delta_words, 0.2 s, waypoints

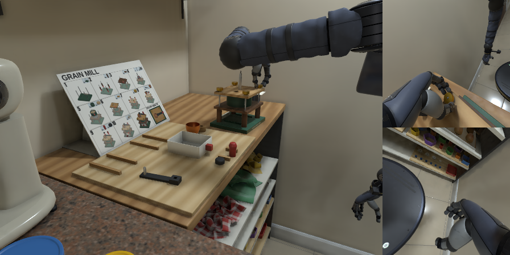R 780 820 1004, 24 93 -28, -60 37 70, 60, tips 15 9 125, 21 84 126, 4 85 125, -12 85 122, -28 87 109. L 288 239 1152, 0 100 0, -86 0 -51, 25, tips 17 -26 124, 24 -65 125, 7 -67 125, -10 -41 57, -22 -41 52. Camera 1308, 0 35 94, 100 1 0

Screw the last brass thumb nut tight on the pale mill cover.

R close 1t500500500i500499500m500499500r500500500l500500500 L right 0 ccw 14 close 1t499499500i500500500m500500500r500500500l500500500
